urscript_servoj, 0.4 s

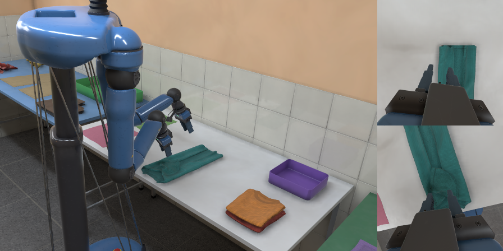R joints -51 -10 125 -2 -90 36, 323 67 127, 30 30 -90, 28 -93 -22, 36. L joints 9 0 116 2 -92 8, 504 278 130, 41 3 -91, 28 -96 9, 35. Torso joints 708. Base. Camera -105 -1432 953, 31 86 -40, 95 -31 5
servoj([-0.8846, -0.1727, 2.1776, -0.0385, -1.5667, 0.6290]) # right
rq_move(157) # right
servoj([0.1640, -0.0056, 2.0247, 0.0330, -1.5972, 0.1477]) # left
rq_move(159) # left
set_torso([0.708])
set_base([0.000, 0.000, 0.0000])

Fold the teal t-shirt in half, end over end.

servoj([-0.8821, -0.1729, 2.1775, -0.0369, -1.5662, 0.6266]) # right
servoj([0.1613, -0.0041, 2.0232, 0.0317, -1.5974, 0.1502]) # left
set_base([0.001, -0.006, 0.0394])
